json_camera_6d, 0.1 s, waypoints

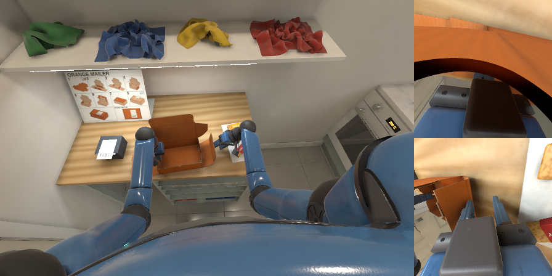R 57 45 922, -57 40 72, 80 10 59, 44. L -255 107 888, 0 52 85, 99 -14 9, 3. Base. Camera 855, 0 -53 -85
{"right": {"position": [0.057, 0.045, 0.922], "rotation": [-0.165, -0.911, 0.379, 0.804, 0.098, 0.587], "gripper": 0.044}, "left": {"position": [-0.255, 0.107, 0.888], "rotation": [-0.168, -0.840, 0.515, 0.986, -0.144, 0.087], "gripper": 0.003}, "base": [0.000, 0.000, 0.000]}

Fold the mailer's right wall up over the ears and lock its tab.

{"right": {"position": [0.028, 0.040, 0.912], "rotation": [-0.163, -0.940, 0.299, 0.743, 0.083, 0.664], "gripper": 0.044}, "left": {"position": [-0.255, 0.112, 0.897], "rotation": [-0.168, -0.837, 0.521, 0.986, -0.147, 0.083], "gripper": 0.000}, "base": [0.000, 0.000, 0.000]}
